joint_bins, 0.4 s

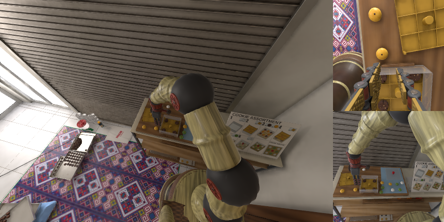R joints -36 22 31 91 0 37 -48, 481 321 125, 0 0 -100, 100 -9 0, 30. Torso joints 301. Base. Camera 33 185 945, 56 9 -82, 15 -99 -1

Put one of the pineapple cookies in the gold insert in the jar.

142 129 131 129 127 123 115 58 128 128 128 128
